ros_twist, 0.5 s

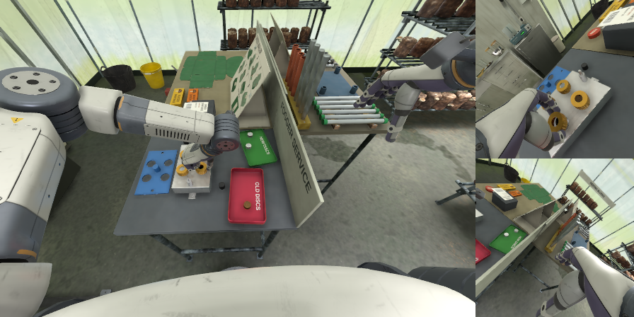R 398 -344 311, 0 0 -100, 100 0 0, 96, tips 15 -12 123, 21 106 124, 4 106 125, -13 107 122, -28 104 102. L 477 85 75, 0 0 -100, -34 -94 0, 34, tips 15 -21 124, 24 -68 125, 6 -71 125, -10 -41 57, -22 -41 52. Base. Head -6 52. Camera 124 -7 556, 61 -6 -79, -10 -99 0

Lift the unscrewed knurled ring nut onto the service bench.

right_twist: {linear: {x: 0.000, y: 0.000, z: 0.000}, angular: {x: 0.00, y: 0.00, z: 0.00}}
right_gripper: {position: 0.096}
right_thumb: {thumb_x: 0.000, thumb_y: 0.000, thumb_z: 0.000}
right_index: {index_x: 0.000, index_y: 0.000, index_z: 0.000}
right_middle: {middle_x: 0.000, middle_y: 0.000, middle_z: 0.000}
right_ring: {ring_x: 0.000, ring_y: 0.000, ring_z: 0.000}
right_little: {little_x: 0.000, little_y: 0.000, little_z: 0.000}
left_twist: {linear: {x: 0.002, y: -0.002, z: 0.009}, angular: {x: 0.00, y: 0.00, z: -0.02}}
left_gripper: {position: 0.019}
left_thumb: {thumb_x: 0.000, thumb_y: 0.000, thumb_z: 0.000}
left_index: {index_x: 0.000, index_y: 0.000, index_z: 0.000}
left_middle: {middle_x: 0.000, middle_y: 0.000, middle_z: 0.000}
left_ring: {ring_x: -0.001, ring_y: -0.002, ring_z: -0.001}
left_little: {little_x: -0.001, little_y: -0.003, little_z: -0.002}
cmd_vel: {linear: {x: 0.000, y: 0.000}, angular: {z: 0.000}}
head: {pan: 0.00, tilt: 0.00}
